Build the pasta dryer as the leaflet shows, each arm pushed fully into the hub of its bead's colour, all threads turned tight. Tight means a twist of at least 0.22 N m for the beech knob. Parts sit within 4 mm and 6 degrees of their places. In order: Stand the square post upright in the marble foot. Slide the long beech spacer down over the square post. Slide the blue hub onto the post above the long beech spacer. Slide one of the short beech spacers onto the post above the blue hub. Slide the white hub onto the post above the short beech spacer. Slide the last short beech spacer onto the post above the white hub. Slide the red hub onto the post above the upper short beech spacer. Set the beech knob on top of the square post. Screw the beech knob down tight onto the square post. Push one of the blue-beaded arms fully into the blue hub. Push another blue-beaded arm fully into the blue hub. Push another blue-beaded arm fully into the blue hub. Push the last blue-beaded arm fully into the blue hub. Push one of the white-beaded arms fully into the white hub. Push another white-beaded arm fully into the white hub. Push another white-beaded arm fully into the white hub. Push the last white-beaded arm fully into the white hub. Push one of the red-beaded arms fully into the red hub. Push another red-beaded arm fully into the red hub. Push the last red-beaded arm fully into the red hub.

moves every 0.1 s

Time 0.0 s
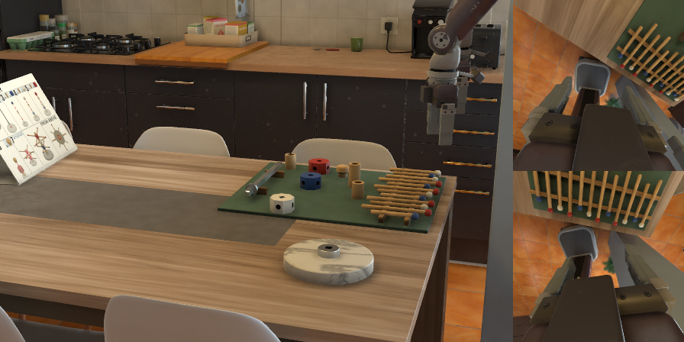C517 R629610760499600500496500600094e663492749 L604613691499600500496500600094e648506669

R501499499 L501499499
B503500505
B509499517
B518499532
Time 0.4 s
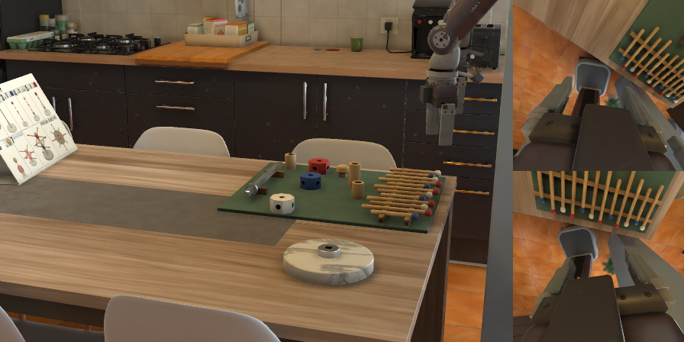C517 R625610758499600500493500600094e660492748 L603612688499600500493500600094e647506668

B527499547
B534499559
B538498568
B540498571
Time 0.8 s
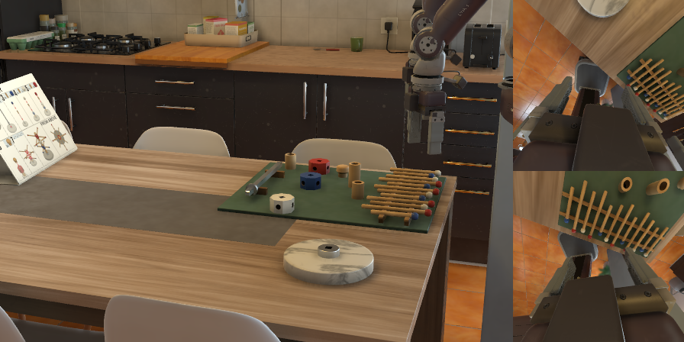C517 R599610741500600500475500597094e638492738 L589613668500600500475500597094e638506658

B539499569
B537499565
B531499556
B524499544
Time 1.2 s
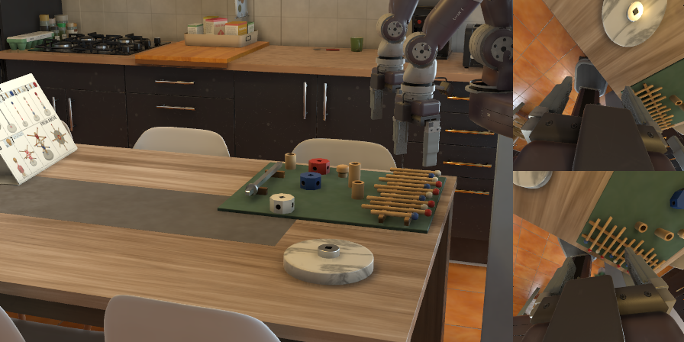C517 R577610719500600500458500591094e615492723 L581613646500600500458500591094e631506644

B515499528
B507500512
hold
hold
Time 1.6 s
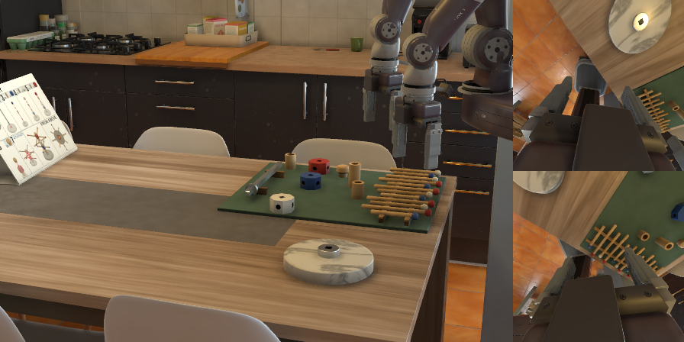C517 R574610715499600500455500589094e610492719 L581613642500600499455500589094e630506640

hold
hold
hold
hold
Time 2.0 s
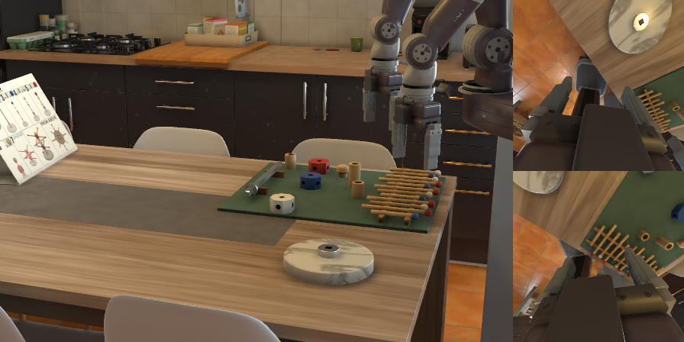C517 R574610715500600500455500589094e609492719 L580613642500600500455500589094e629506640

hold
hold
R496501504500505500500 L501501496500502504500
R490504509500510501500 L500504492499504509500
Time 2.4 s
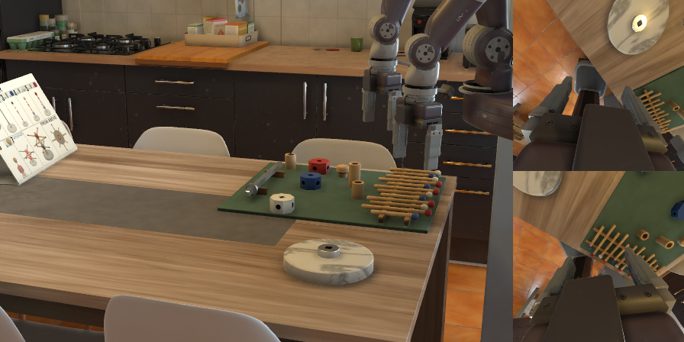C517 R573611716499600500459500591094e609493719 L580613641496600499457499590094e630506640

R482508515499517501500 L500506487498507514500
R478510520499522502500 L499507484498509518500
R479510520500521502500 L500506485497508518500
R482509517500518501500 L501505486496507516500
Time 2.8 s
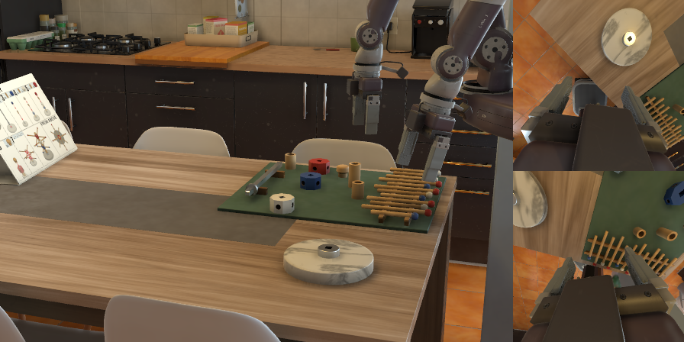C517 R564615724498600499486501599094e601497723 L579616635472596498468493595094e634504637

R484508514500516501500 L502504488496506514500
R484508514500515502460 L501504489497506513500
R485508514500514502460 L501503490496505512500
R486507513499513501460 L502502490495505511500
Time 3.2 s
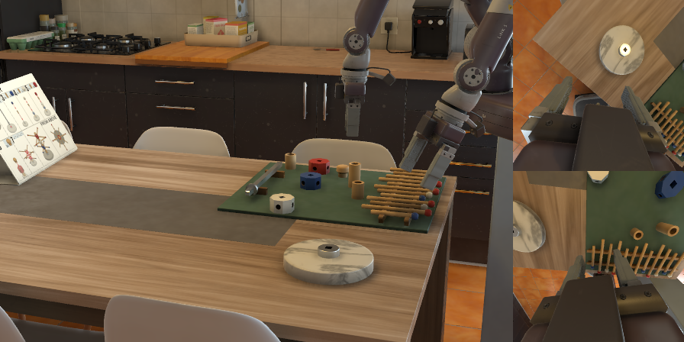C517 R557619730496600498508502600043e595501727 L579618631454589497478492597094e642508635

R487506512499513501480 L505503491495505511500
R487507512500513501500 L505504492496505510500
R487507512500513502500e493505504 L503503490496504510500e519515498
R483509515500515502500e487510509 L501502483494506512500e511511494
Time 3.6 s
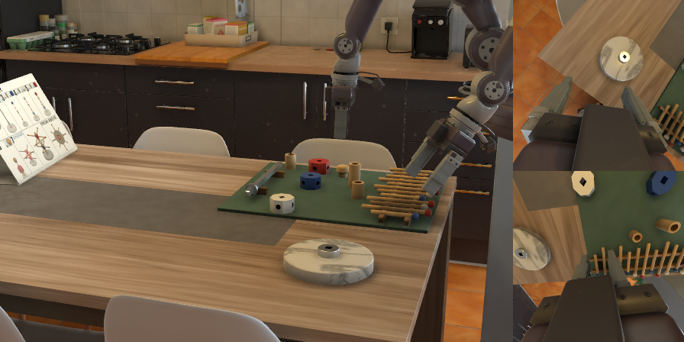C517 R551622736494600498528503596034e590505730 L579620627440580496487496599094e653516635

R475514523499523502500e481518515 L502499474494512518500e497505483
R467519530498530503500e486512510 L503495467495519521500e485502466
R465522533498533504500e480529521 L504492463498524520500e484505451
R465522534498534505500e480531521 L504488458501527517500
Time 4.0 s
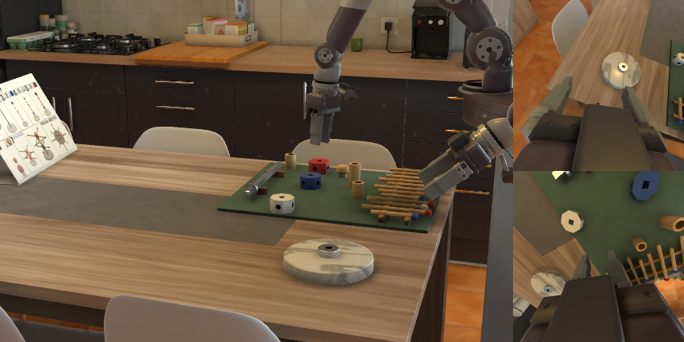C517 R537631749490599498566508575034e582514738 L580617613421560513517501598094e650518622

R466522534498534505500e481531521 L507485454502529512500
R467522534498533505500e483532520 L510483451501530507500
R467522535498533506500e484533518 L512482448498531502500
R468522535498534506500e486534518 L512483449496530497500
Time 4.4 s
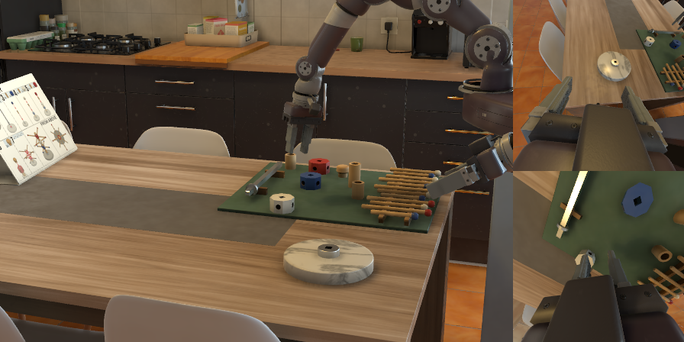C517 R523641764484599501593515535034e574528747 L584609592431554548558503581094e649521598

R468522535498534507500 L511484453495526494500
R470521533497532507500 L510486459494522493500
R474518531497529507500 L508488466494518493500
R478515527498525506500 L506490474495513494500
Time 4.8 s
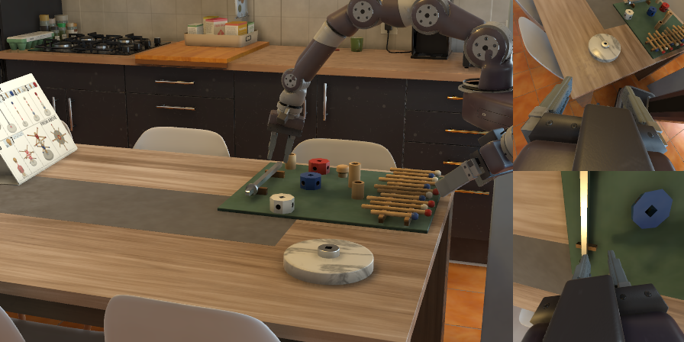C517 R511650778477597505597523490034e570544753 L588604576454565561580502559094e647525586

R482512522499520505500 L504493482497509496500
R487509516499516505500 L503495488498506498500
R491506511499512504500
R495503507500507502500
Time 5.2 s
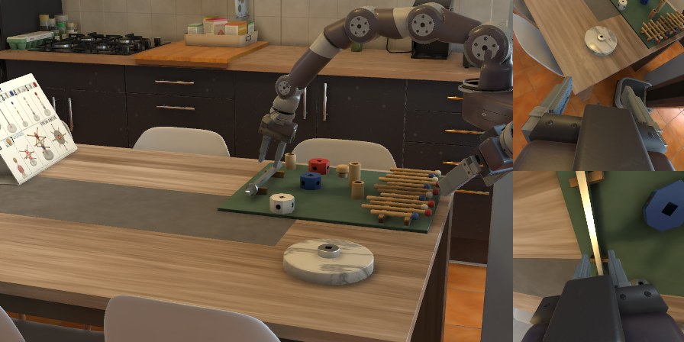C517 R505654784474596509591528469034e569553756 L588603572460567562585500553094e645527583

R498500504
R499499501500501501500 L501499500
hold
hold
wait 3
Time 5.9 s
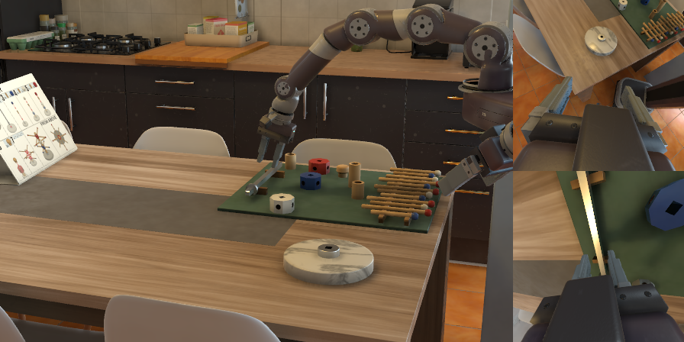C517 R505654785473596509590528468034e569554756 L588603572460567562584501553094e645527584

R502498500 L502499500
R502497500
hold
L502499500
hold
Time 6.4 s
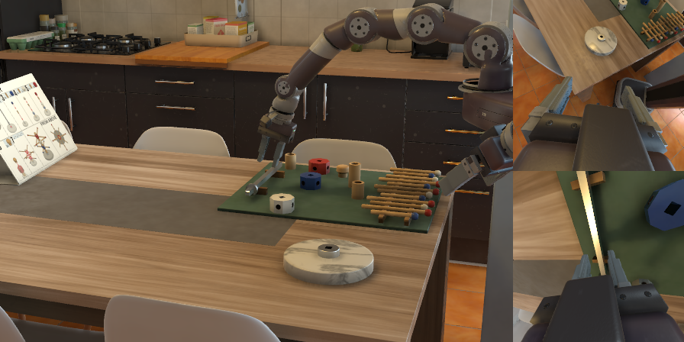C517 R505654785473596509590528468034e569554756 L589602572460567562584501553094e645527584

R501500500
R499508500
R496519501
R494525502500499500500
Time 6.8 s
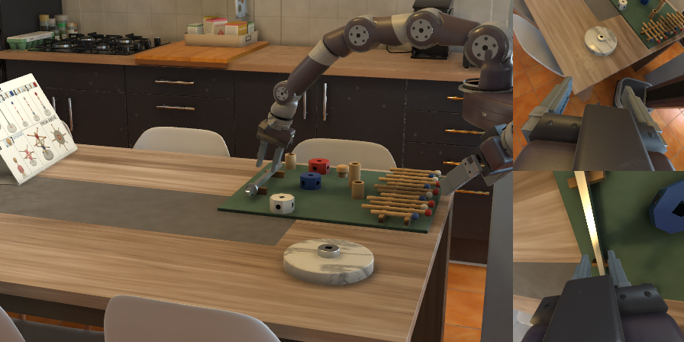C517 R504659785473596509591528468034e568559756 L589602572460567562584501554094e645527584

R494524502
R495521502
R496517501501500500466
R498510500 L502499499
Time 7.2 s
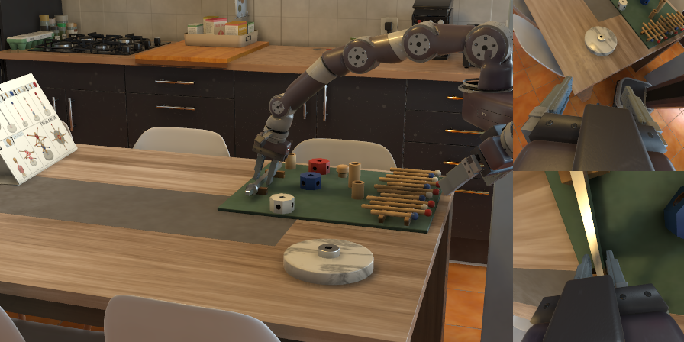C517 R501668786474596509591528469015e568572756 L589602572460567562584501554094e645527584

R500503500500500501500
hold
hold
R501491500
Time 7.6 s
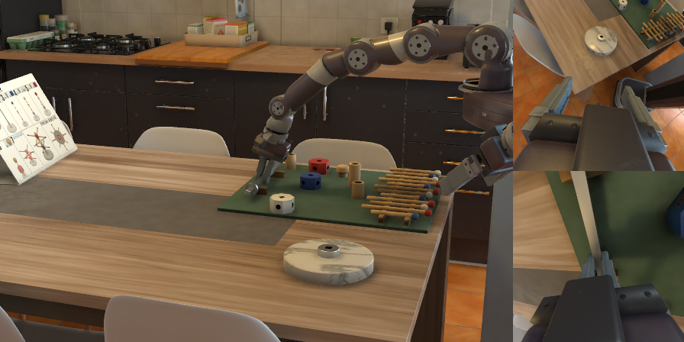C517 R501668786473596509591528469013e568574756 L589602572460567562584501554094e645527584

R501479499
R501467492503497503500
R503464482506493506500
R505471473508489508500
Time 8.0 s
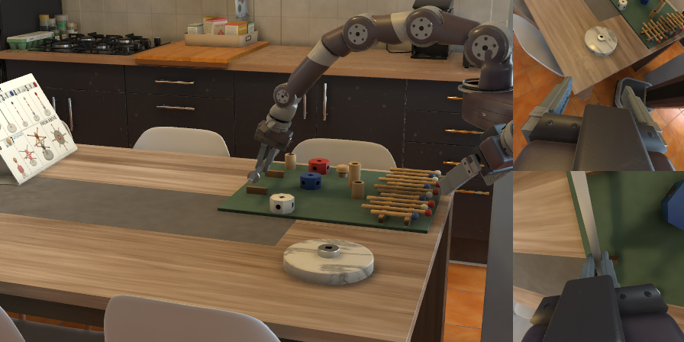C517 R501656781467593513591536477013e568557754 L589602572460567562584501553094e645527584

R507483468509487510500
R508490466510486511500
R511489460511484514500e509481477 Le499501499
R514487451512481516500
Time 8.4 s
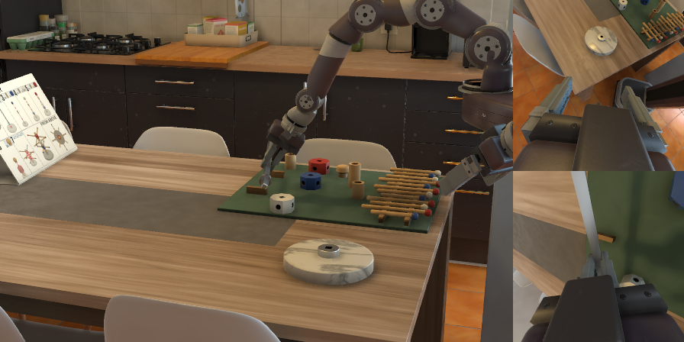C517 R505652765447583518585553505013e570545746 L588602572460567562585501553094e645527583

R517486444513481517500
R517485443514482516500
R516487443516484514500
R515487443518487512500
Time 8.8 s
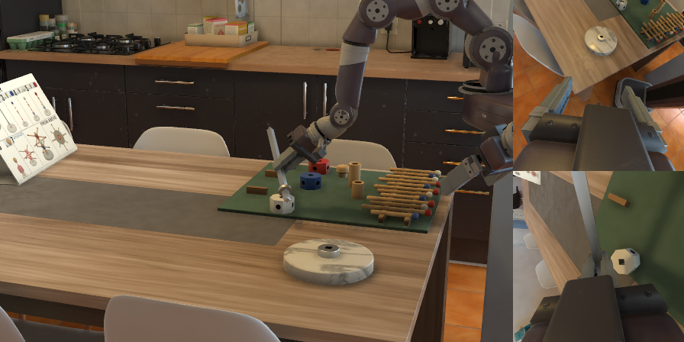C517 R512646741426565519567564538013e572541731 L589602572460567562584501554094e645527584

R513486444519490511500
R513485444520492510500
R512485444520493508500
R513485444520494507500
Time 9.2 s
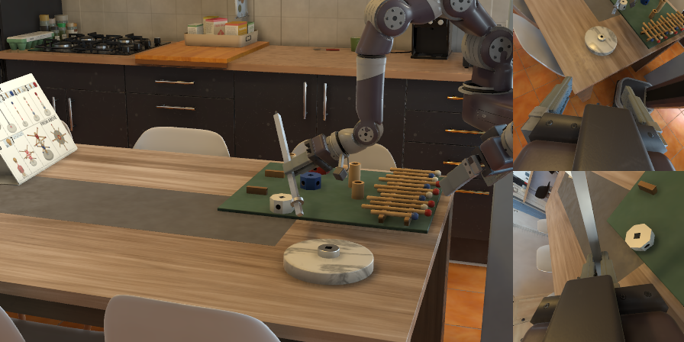C517 R517640717417548527553556563013e574543707 L589602572460567562584501554094e645527584

R513484443520494508500 L501499501
R514484443520495508500
R515484444520495507500
R515483444520496507500
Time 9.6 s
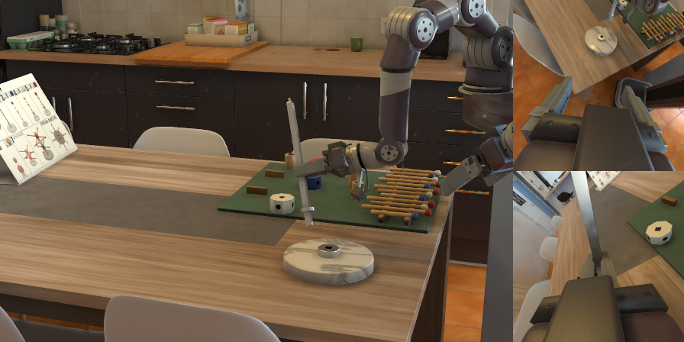C517 R523633692410530533543538582013e583547682 L589602572460567562584501554094e645527584

R516483445520496507500
R517483444519496507500
R517483445519496506500
R518484446519496506500
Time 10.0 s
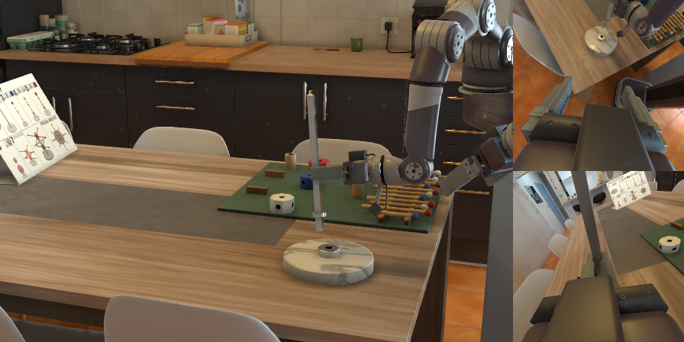C517 R530626668407511535536516592013e595553665 L589602572460567562584501554094e645527584

R517487451516497506500
R515492459514498505500
R509501473509498503500
R504510488504498501500
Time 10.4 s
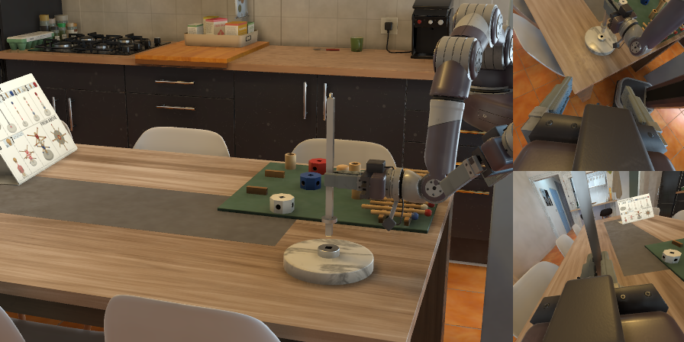C517 R535625652406500533533501594013e603560656 L589603571460567562584501554094e645527584

R501510497
hold
hold
R500498502500500501500
hold
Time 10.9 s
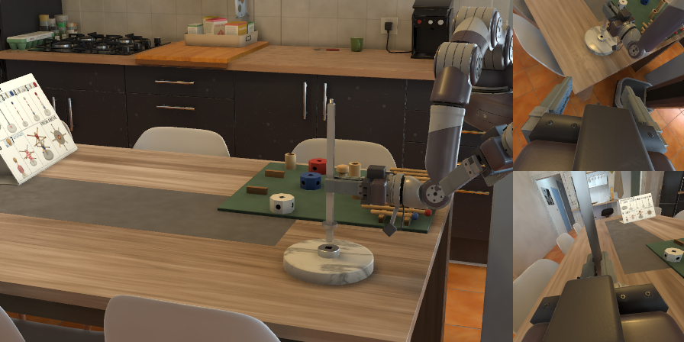C517 R535627651405500533533501595013e604564656 L589602572460567562584501553094e645527584

hold
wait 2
R500499502
R500499503
hold
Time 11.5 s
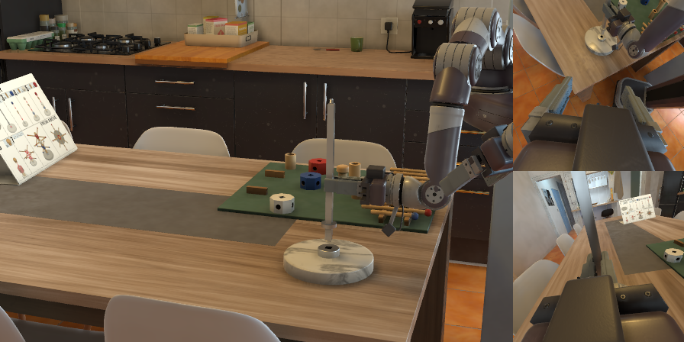C517 R535627652406499533533501594013e603564656 L589602572460567562584501553094e645527584

hold
hold
R501502501
R501506501
R501507501
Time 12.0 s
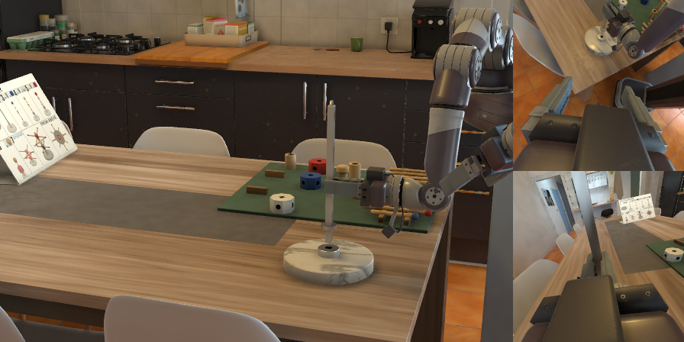C517 R535628652406499533533501594013e603565656 L589602572460567562584501554094e645527584

R501505501
R501502501500500500500
hold
hold
hold
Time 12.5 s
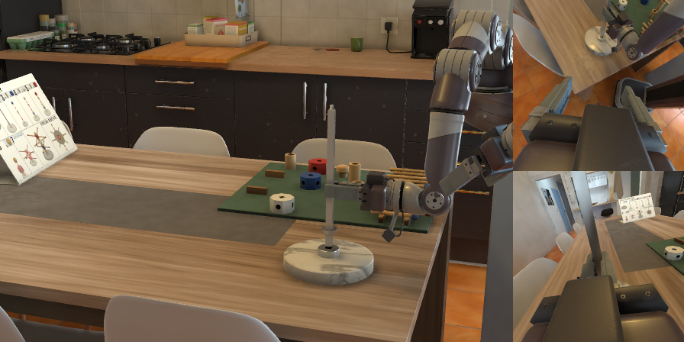C517 R535630652406499533533500594013e604567656 L589602572460567562584501553094e645527584

hold
R500500502
R500502502
R500504501
R500504501
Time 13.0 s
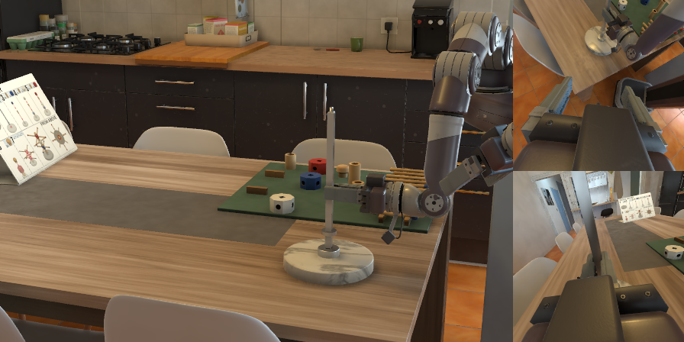C517 R535632652406499533533500594013e603568656 L589602572460567562584501554094e645527584

R501505501
R501504501
R501502501
hold
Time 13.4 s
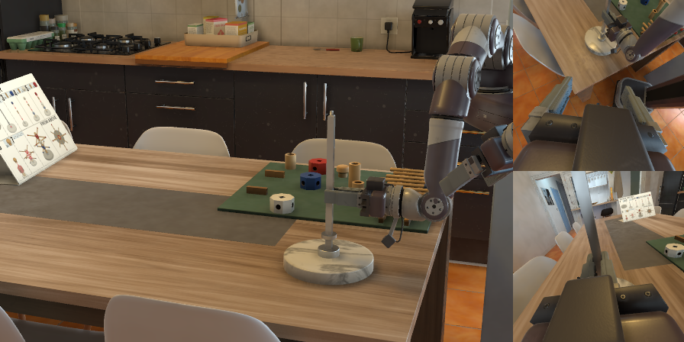C517 R535633652406499533533500594013e604570656 L589602572460567562584501554094e645527584

hold
R500499502
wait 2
R501506501
R501512501
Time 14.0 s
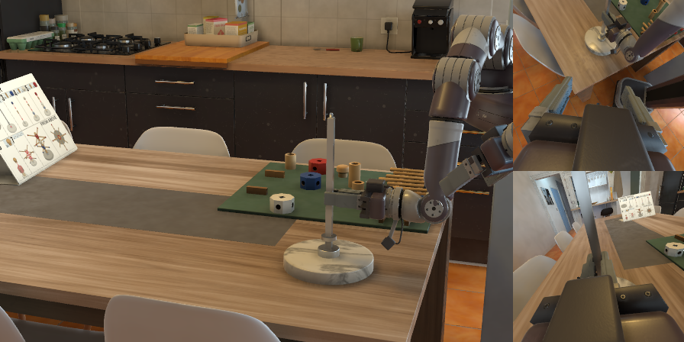C517 R535635652406499533533500594013e604571656 L589602572460567562584501554094e645527584

R500515501
R500513501500500500500
R501507502
hold
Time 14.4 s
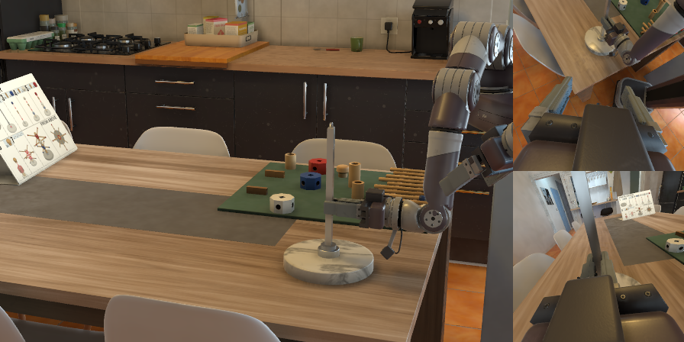C517 R535640652406499533533501594013e604577657 L589602572460567562584501554094e645527584

hold
R501501502500500500521
hold
R500499501
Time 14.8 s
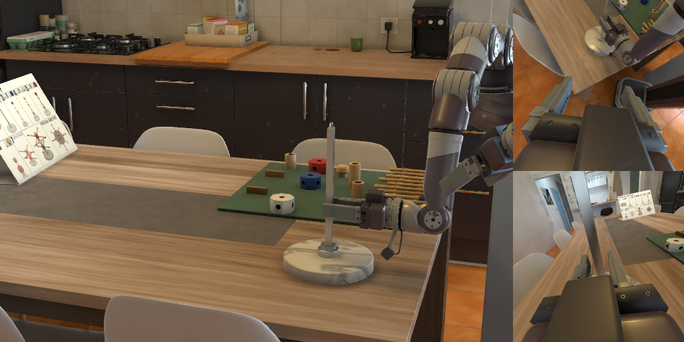C517 R535640652406499533533500594034e604578657 L589602572460567562584501553094e645527584

hold
R507496499
R518492495
R528490503498504499500
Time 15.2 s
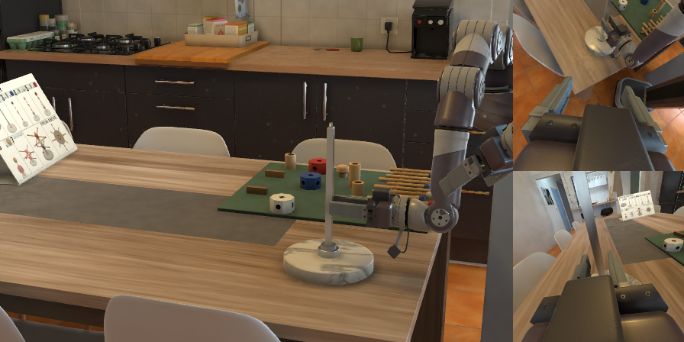C517 R540638651406499533533501594034e606576655 L589602572460567562584501553094e645527584

R533492521495510497500
R530497542492516496500
R519503559489522495500
R511506569488525494518
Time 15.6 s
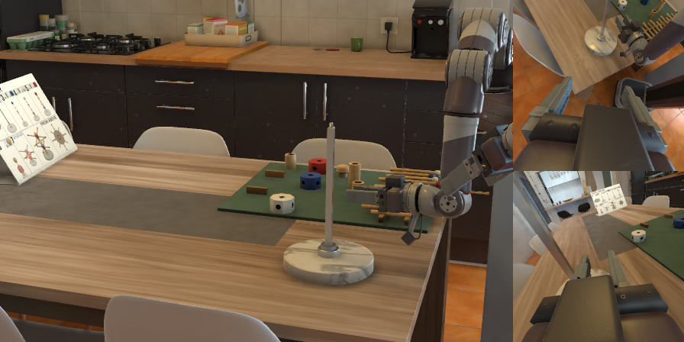C517 R551638669417511555556509583034e609567655 L589602572460567562585501553094e645527584

R507507571488525494500
R505506571489525494500
R505506571489525494500
R506506571489525494500
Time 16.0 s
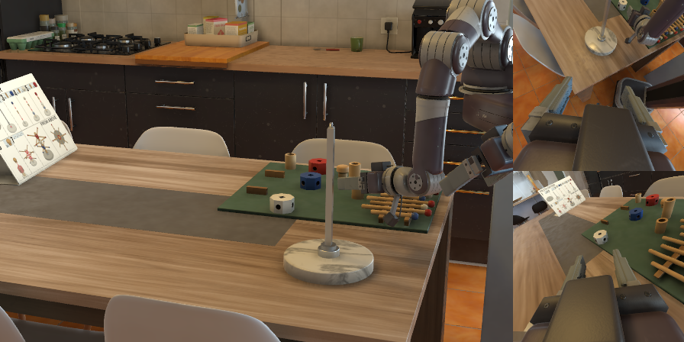C517 R553641698442528576581515557052e598559663 L589602572460567562584501553094e645527584

R506506570488525495500
R506506569488526495500
R507506568488525494500
R507505567488524494500
